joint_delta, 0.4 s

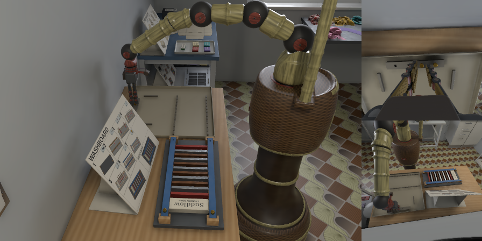R joints -6 63 18 43 0 55 -9, 825 78 60, 0 0 -100, 25 -97 0, 24. Torso joints 322. Base. Camera 154 1376 950, 24 -77 -59, -96 -29 -1

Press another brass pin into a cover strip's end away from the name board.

R500515498491499496496500 B500500500
